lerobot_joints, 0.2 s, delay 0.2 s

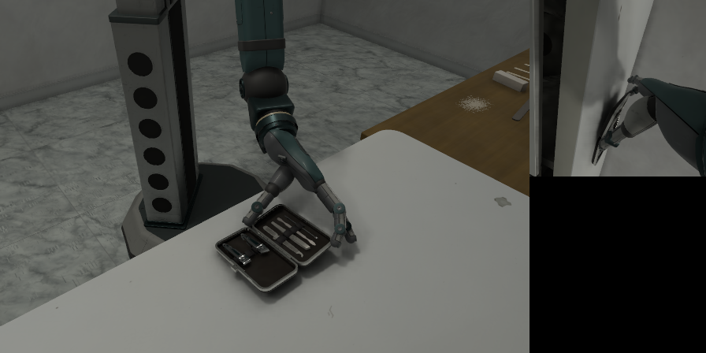R joints 70 91 69 -46 -69, 271 -666 15, -31 -79 -52, 93 -37 2, 96, tips 11 1 126, 27 143 97, 2 129 115. Torso joints 807. Camera 275 -1113 451, -5 79 -61, 100 8 3
{"j1.pos": 70.2, "j2.pos": 91.2, "j3.pos": 68.8, "j4.pos": -45.9, "j5.pos": -69.1, "grip.pos": 100, "thumb_x.pos": 10.9, "thumb_y.pos": 0.9, "thumb_z.pos": 125.6, "index_x.pos": 26.8, "index_y.pos": 143.1, "index_z.pos": 97.0, "middle_x.pos": 1.9, "middle_y.pos": 129.4, "middle_z.pos": 114.8, "t1.pos": 807.0}

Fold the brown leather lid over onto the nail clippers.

{"j1.pos": 70.2, "j2.pos": 90.4, "j3.pos": 69.7, "j4.pos": -46.4, "j5.pos": -69.4, "grip.pos": 100, "thumb_x.pos": 14.8, "thumb_y.pos": 6.0, "thumb_z.pos": 127.0, "index_x.pos": 26.9, "index_y.pos": 143.2, "index_z.pos": 96.9, "middle_x.pos": 2.1, "middle_y.pos": 125.7, "middle_z.pos": 116.4, "t1.pos": 807.0}
